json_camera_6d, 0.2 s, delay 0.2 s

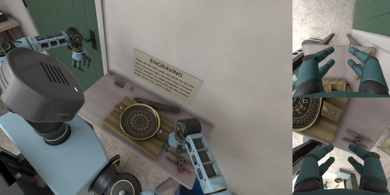R 127 242 719, -13 60 79, 98 19 3, 34, tips 19 -25 131, 19 25 131, -19 25 131, -19 -25 131. L -414 -199 972, -12 60 79, 47 -66 58, 33, tips 18 25 131, 19 -25 131, -19 -25 131, -19 25 131. Base. Camera 855, 13 -60 -79
{"right": {"position": [0.127, 0.242, 0.719], "rotation": [0.131, -0.775, 0.618, 0.982, 0.186, 0.025], "gripper": 0.034, "thumb": [0.019, -0.025, 0.131], "index": [0.019, 0.025, 0.131], "middle": [-0.019, 0.025, 0.131], "ring": [-0.019, -0.025, 0.131]}, "left": {"position": [-0.414, -0.199, 0.972], "rotation": [-0.874, -0.443, 0.201, 0.470, -0.663, 0.582], "gripper": 0.033, "thumb": [0.018, 0.025, 0.131], "index": [0.019, -0.025, 0.131], "middle": [-0.019, -0.025, 0.131], "ring": [-0.019, 0.025, 0.131]}, "base": [0.000, 0.000, 0.000]}

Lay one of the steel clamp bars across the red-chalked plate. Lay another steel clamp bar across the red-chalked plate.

{"right": {"position": [0.126, 0.243, 0.718], "rotation": [0.132, -0.775, 0.618, 0.982, 0.186, 0.024], "gripper": 0.035, "thumb": [0.019, -0.025, 0.131], "index": [0.019, 0.026, 0.131], "middle": [-0.019, 0.026, 0.131], "ring": [-0.019, -0.026, 0.131]}, "left": {"position": [-0.414, -0.199, 0.971], "rotation": [-0.874, -0.442, 0.202, 0.470, -0.665, 0.581], "gripper": 0.034, "thumb": [0.018, 0.024, 0.131], "index": [0.019, -0.024, 0.131], "middle": [-0.019, -0.025, 0.131], "ring": [-0.019, 0.025, 0.131]}, "base": [0.026, -0.080, -0.073]}
